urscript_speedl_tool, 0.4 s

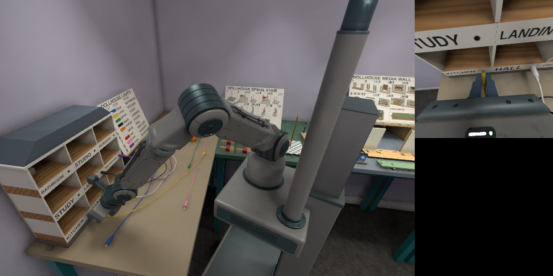R -395 579 467, -69 71 12, 17 0 99, 11. Base. Camera 1426, 1 49 87, 100 -2 0

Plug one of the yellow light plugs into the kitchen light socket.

speedl(in_tool([0.023, 0.000, 0.023, 0.00, 0.00, 0.00]), a=5)
rq_move(255)
set_base([0.000, 0.000, 0.000])
